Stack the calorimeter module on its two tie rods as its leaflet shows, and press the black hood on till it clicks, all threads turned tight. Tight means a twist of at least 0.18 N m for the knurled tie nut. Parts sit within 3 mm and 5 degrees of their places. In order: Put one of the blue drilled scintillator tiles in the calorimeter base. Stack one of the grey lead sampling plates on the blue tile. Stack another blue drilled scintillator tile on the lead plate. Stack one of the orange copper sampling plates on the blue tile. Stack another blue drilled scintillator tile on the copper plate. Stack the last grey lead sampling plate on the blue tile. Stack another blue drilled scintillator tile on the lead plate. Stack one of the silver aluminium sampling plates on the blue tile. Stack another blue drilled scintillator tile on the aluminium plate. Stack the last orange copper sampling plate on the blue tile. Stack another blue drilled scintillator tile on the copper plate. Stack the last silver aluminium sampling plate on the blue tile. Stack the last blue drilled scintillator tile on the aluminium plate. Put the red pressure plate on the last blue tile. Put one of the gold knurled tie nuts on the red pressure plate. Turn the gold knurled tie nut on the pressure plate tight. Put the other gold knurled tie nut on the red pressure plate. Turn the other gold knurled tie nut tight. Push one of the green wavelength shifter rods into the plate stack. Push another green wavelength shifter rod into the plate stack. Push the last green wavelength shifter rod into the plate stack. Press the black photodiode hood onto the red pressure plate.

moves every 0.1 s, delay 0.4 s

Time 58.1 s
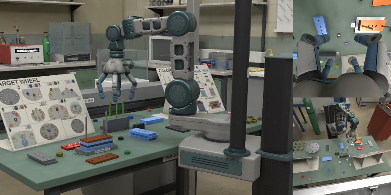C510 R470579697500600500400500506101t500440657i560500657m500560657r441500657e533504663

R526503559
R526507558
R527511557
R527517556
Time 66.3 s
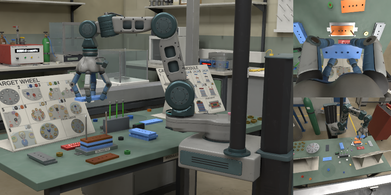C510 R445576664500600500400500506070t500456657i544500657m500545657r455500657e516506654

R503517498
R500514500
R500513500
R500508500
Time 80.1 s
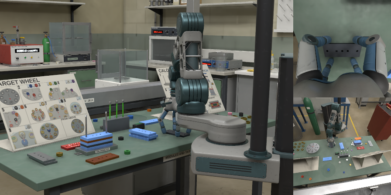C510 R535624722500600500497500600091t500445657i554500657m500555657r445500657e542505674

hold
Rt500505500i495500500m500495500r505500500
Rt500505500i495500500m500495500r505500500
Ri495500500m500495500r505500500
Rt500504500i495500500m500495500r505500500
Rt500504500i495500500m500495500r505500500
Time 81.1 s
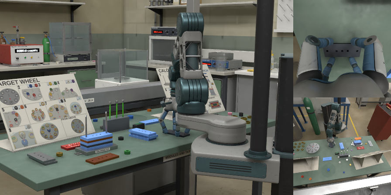C510 R535624722500600500497500600073t500454657i546500657m500546657r454500658e542505674

hold
Rt500505500i492500499m500493499r508500499
Rt500505500i492500499m500492499r509500499
Rt500506499i491500498m500491498r510500498
R500502500t500506499i490500498m500490498r510500498
R500501500t500506498i488500497m500489497r511500497
R500499500t500507498i487500497m500488497r512500497e495501497
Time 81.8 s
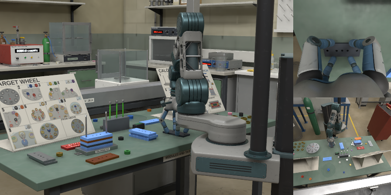C510 R535624722500600500497500600063t500458657i540500656m500540656r459500657e542505673

R499495500500499500500t500508498i486500496m500487496r514500496
R499490499500498500500i485500495m500485495r515500495
R495483496500494500500t500509497i483500495m500484495r516500495e496498482
R485477489500488500500t500510497i482500494m500483495r517500494
R472472480500483500500t500511497i481500494m500482494r519500494
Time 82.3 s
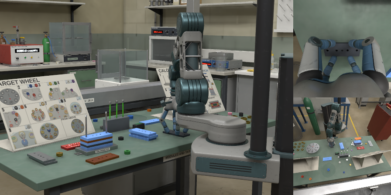C510 R535623722500600500497500600060t500461657i539500657m500539657r461500657e542505673

R463469473500481500500t500512496i480500493m500480493r520500493
R458469470500482500500t500513496i478500493m500479493r521500493
R455469468500483500500i477500492m500478492r522500492
R454469469500483500500t500514495i476500491m500477491r524500491
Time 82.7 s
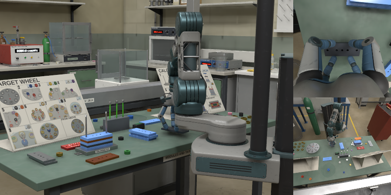C510 R533619721500600500491500600060t500461657i539500657m500539657r461500657e540505665

R454469470500483500500t500515495i475500490m500475491
R454468471500482500500t500516494i474500489m500474490r526500490
R454468472499481500500t500517494i472500489m500473489r527500489
R454468473499480500500i471500488m500472488r528500488
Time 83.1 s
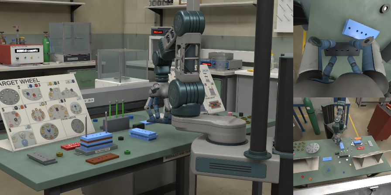C510 R515604708500600500462500592059t500461657i539500657m500539657r461500657e539504649

R453468473500478500500t500518493i470500487m500471488r529500488
R452470472500477501500t500519493i469500487m500470487r530500487
R451474471500477501500t500520492i468500485m500469486r532500486
R450478471500477501500t500521492i467500485m500467485r533500485
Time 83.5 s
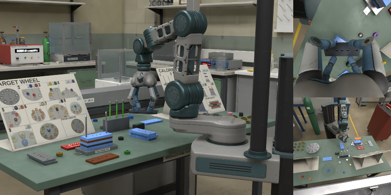C510 R495591695501600500439500579059t500461657i539500657m500539657r461500657e538505642

R449483468500478500500i466500484m500466485r534500485
R450488467499478500500
R452493467499479501500
R461498472500481501500
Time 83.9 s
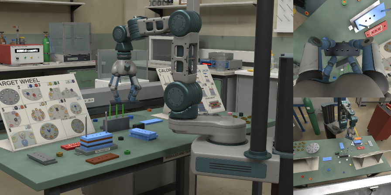C510 R475579684501600500416500555059t500461657i539500657m500539657r461500657e533504642

R473501480500485501500
R485503489500489501500
R494503496500493501500
R498501499500496501500
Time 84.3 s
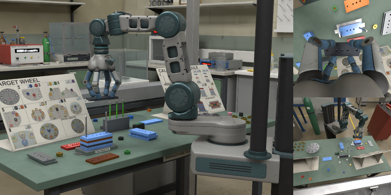C510 R453574670501600500403501525059t500461657i539500657m500539657r461500657e520506644

R500499500
hold
hold
hold
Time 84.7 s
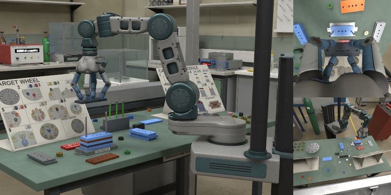C510 R445575664501600500400501508059t500461657i539500657m500539657r461500657e514508644

R507503493
R513508487
R516513484
R513516487
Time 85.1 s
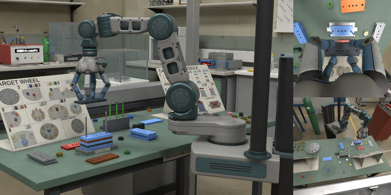C510 R445576664500600500400500506059t500461657i539500657m500539657r461500657e514507644

R508517493
R503514498
R501512500
R500510500
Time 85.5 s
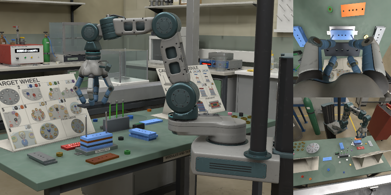C510 R449579659500600500400500506059t500461657i539500657m500539657r461500657e518506641

R500506500
hold
hold
R501501500
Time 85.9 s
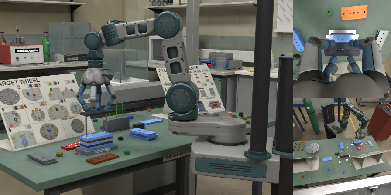C510 R451586658500600500400500506059t500461657i539500657m500539657r461500657e519506640

R501500501
hold
R499498501500499500500
R499497500500500500500
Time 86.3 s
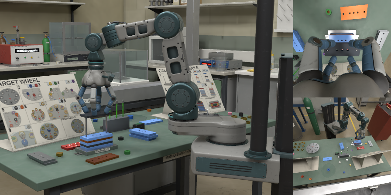C510 R451588658499600500400499506059t500461657i539500657m500539657r461500657e519506640

hold
R499498499
R500498499500499500500
R501498499500500500500
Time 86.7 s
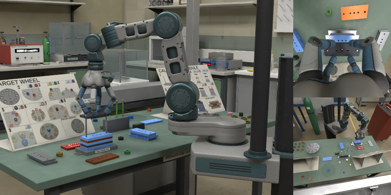C510 R451588658500600500400500506059t500461657i539500657m500539657r461500657e519506640

R502498500
hold
R501498502500499500500
R500499501
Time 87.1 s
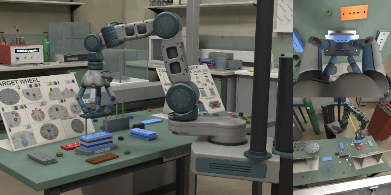C510 R451588657500600500400500506059t500461657i539500657m500539657r461500657e519506640

R500500500
R500500500500501500500
hold
hold
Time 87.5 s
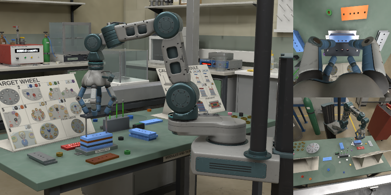C510 R451588657500600500400500505059t500461657i539500657m500539657r461500657e519506640

hold
R500506500
R500515500
R500525500
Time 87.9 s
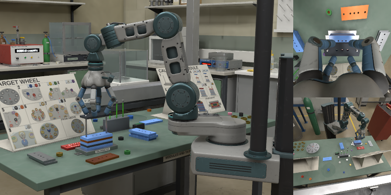C510 R451589658500600500400500506059t500461657i539500657m500539657r461500657e519506640

R501530500
R501528500
R501523500
R500516500
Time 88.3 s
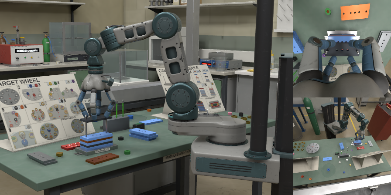C510 R451592658500600500400500506059t500461657i539500657m500539657r461500657e518506640

R500510500
R501504500
R501500500
hold
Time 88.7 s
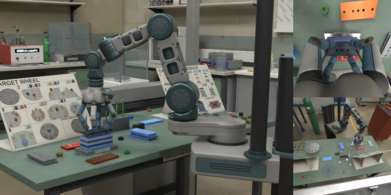C510 R451605657500600500400500506059t500461657i539500657m500539657r461500657e514508642

hold
R500500500t500518493i470500487m500470487r530500487
Rt500504498i489500496m500489496r511500496
Rt500486501i512500500m500512500r488500500
Rt500480501i520500500m500520500r479500500
R500499500t500480501i523500500m500523501r477500501
Rt500491500i513500500m500513500r487500500
Rm500505500
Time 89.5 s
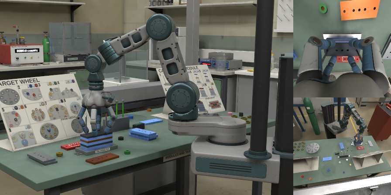C510 R451608657500600500400500506059t500461656i539500657m500539657r461500657e512508642

Rr499500500
R500494500
R500482500
R501467500
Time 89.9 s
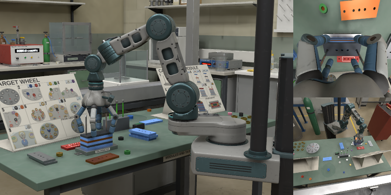C510 R451607657500600500400500506100t500440657i559500657m500559657r441500657e512508642

R501455500
R500456500500501500500
R500467501500502500500
R505479507500508499500e506499496
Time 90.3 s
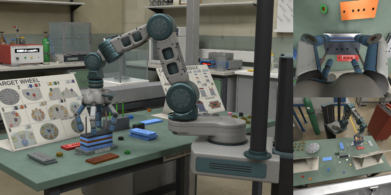C510 R451606657500600500400500506100t500440657i560500657m500560657r440500657e514508641

R514484519500516499500
R525486531500523500500
R536487543500528500500
R541490547500530500500
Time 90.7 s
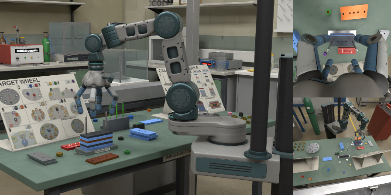C510 R451587657499600500400499507100t500440657i560500657m500560657r440500657e519506640

R541496546500532499500
R539505543500533499500
R536514539500533499500
R534524537500533500500
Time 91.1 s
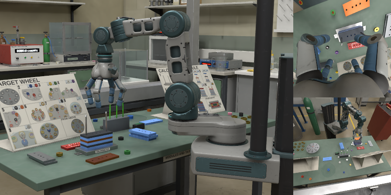C510 R461581670499600500407499538100t500440657i560500657m500560657r440500657e527505641

R534534537500532500500
R534539535501532499500
R532540531501531499500
R525533523501526500500
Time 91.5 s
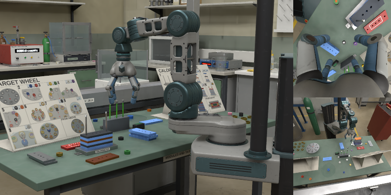C510 R476581686499600500431500573100t500440657i560500657m500560657r440500657e533504643

R514523513501519500500
R506512505501512500500
R501505500
R500501500
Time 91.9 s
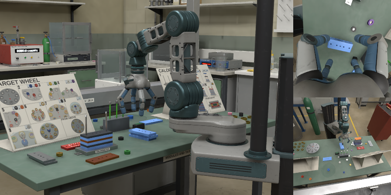C510 R492598702500600500478500598100t500440657i560500657m500560657r440500657e532505649

hold
hold
R500509500t500505500i495500500m500495500r505500500
R500520500t500507500i490500500m500490500r510500500
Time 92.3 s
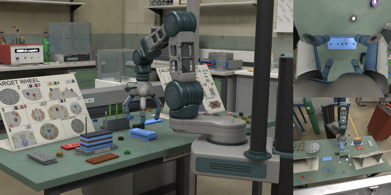C510 R496605706500600500498500600100t500440657i560500657m500560657r440500657e531505653

R500529501t500503500i496500500m500496500r504500500
R500531500t500509499i487500499m500487499r513500499
R500525500t500499500i502500500m500502500r499500500
R500516500500500500500r497500500
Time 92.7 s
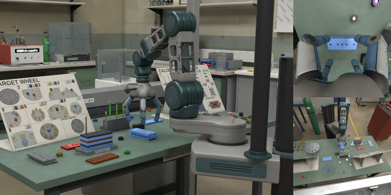C510 R496608706500600500497500600096t500443657i558500657m500558657r442500657e530505653

R500508500
hold
hold
hold
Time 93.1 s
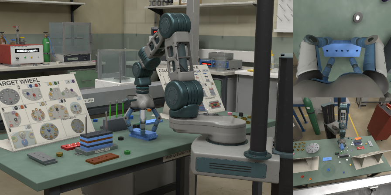C510 R496619706500600500497500600084t500448657i551500657m500551657r450500657e526506660

Rt500505500i495500500m500495500r505500500
hold
Rt500505500m500495500r505500500
Rt500505500i495500500m500495500r505500500
Rt500505500i495500500m500495500r505500500
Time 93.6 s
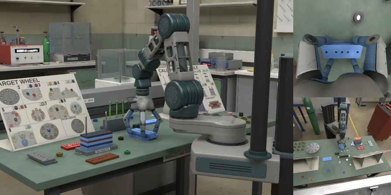C510 R496620706500600500497500600091t500445657i555500657m500555657r445500657e525507661

Rt500505500m500495500r505500500
Rt500499500i495500500m500495500r500500501
Rt500503499m500495499r505500499
Rt500510498i486500497m500486497r515500497
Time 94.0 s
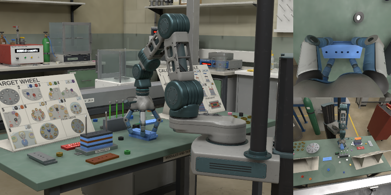C510 R496620706500600500497500600078t500452657i549500657m500549657r451500657e525507661

Rt500517496i478500494m500477494r525500493
Rt500517495i475500492m500475492r526500492
hold
Rt500515496
Ri477500493m500476493
hold
R500499500
R500498500
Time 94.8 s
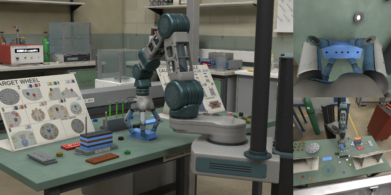C510 R496620706500600500497500600070t500456657i544500657m500545657r455500657e525507661

R500496500
R500491500500499500500
R500484500500498500500
R497476497500492500500
R493469491500483500500
R486463483500475500500
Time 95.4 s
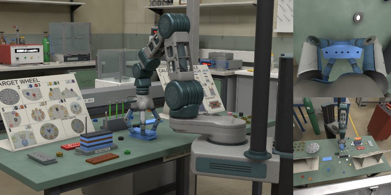C510 R496620706500600500497500600070t500456657i544500657m500545657r455500657e526507660

R477457477500470500500
R470453475499468500500
R465451475499468499500
R462453474500468499500
